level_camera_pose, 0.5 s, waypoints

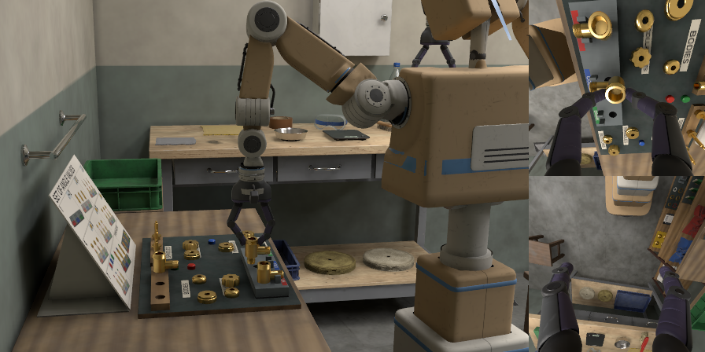R 503 156 1961, 0 100 0, -95 0 -30, 126, tips 0 -74 146, 0 74 147. L -28 502 1474, -1 100 0, -99 -1 -14, 23, tips 0 18 145, 0 -21 146. Base. Camera 609, 0 23 97, 100 -1 0
R626539740500600500405500470126t500500500i500500500 L493625618499600500401499486023t500500500i500500500 B500500500

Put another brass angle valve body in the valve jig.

L497626620500600500401500486008t500475487i500539479
